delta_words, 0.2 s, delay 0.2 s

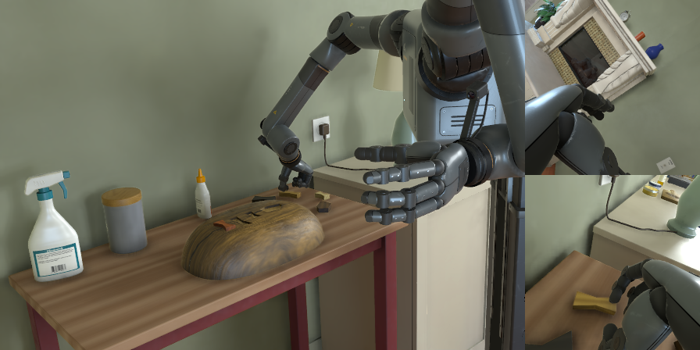R 44 612 1819, -28 94 21, 74 7 66, 15, tips 17 25 108, 26 68 109, 6 43 74, -13 40 67. L 116 228 733, -100 -3 6, 6 -7 100, 96, tips 17 13 122, 29 -106 123, 6 -107 125, -18 -107 121. Base. Camera 649, -2 29 96, 100 7 0

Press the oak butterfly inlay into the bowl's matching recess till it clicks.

R right 9 down 9 away 20 ccw 1 tipleft 1 open 1t500500500i500500500m500500500r500500500 L right 0 B500500500
